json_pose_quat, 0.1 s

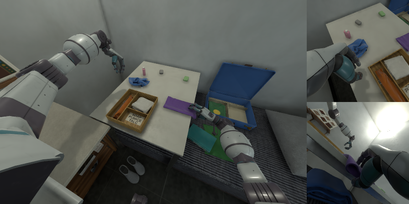R 771 -79 -5, 33 81 -48, 0 51 86, 54, tips 22 21 153, 30 95 154, 6 95 154. L 772 577 220, -46 -26 -85, -89 17 43, 23, tips 21 -36 153, 30 -79 154, 6 -79 154. Base. Head 22 49. Camera 173 29 689, 61 25 -75, 37 -93 0
{"right": {"position": [0.771, -0.079, -0.005], "rotation": [0.144, 0.085, 0.856, 0.490], "gripper": 0.054, "thumb": [0.022, 0.021, 0.153], "index": [0.030, 0.095, 0.154], "middle": [0.006, 0.095, 0.154]}, "left": {"position": [0.772, 0.577, 0.220], "rotation": [0.269, 0.642, -0.716, -0.056], "gripper": 0.023, "thumb": [0.021, -0.036, 0.153], "index": [0.030, -0.079, 0.154], "middle": [0.006, -0.079, 0.154]}, "base": [0.000, 0.000, 0.000], "head": [0.383, 0.849]}

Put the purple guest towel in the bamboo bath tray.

{"right": {"position": [0.772, -0.081, -0.004], "gripper": 0.046, "thumb": [0.022, 0.025, 0.153], "index": [0.030, 0.090, 0.154], "middle": [0.006, 0.090, 0.154]}, "left": {"gripper": 0.022, "middle": [0.006, -0.080, 0.154]}}
